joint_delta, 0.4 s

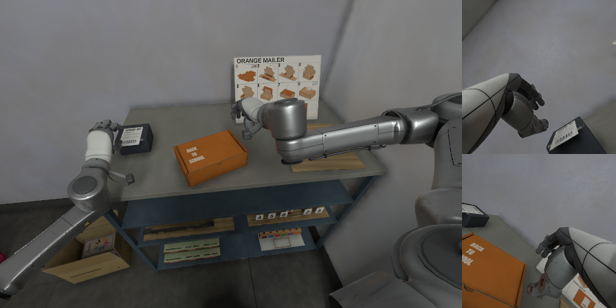R joints 58 76 -71 137 12 -67 91, 617 -227 1031, 43 4 -90, 90 7 43, 64, tips 12 11 134, 25 91 135, 7 91 135, -11 91 131. L joints 32 41 -46 97 -53 -40 100, 750 168 991, 87 -13 -48, -47 8 -88, 28, tips 15 -29 134, 25 -73 135, 7 -73 136, -11 -73 131. Torso joints 700. Base. Head -19 44. Camera 134 -27 1403, 68 -24 -69, -32 -95 0

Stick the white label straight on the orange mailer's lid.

R500500500500501500500499t500500500i500500500m500500500r500500500 L488484508472460519530501t500500500i500500500r500500500 B500500500 E501500
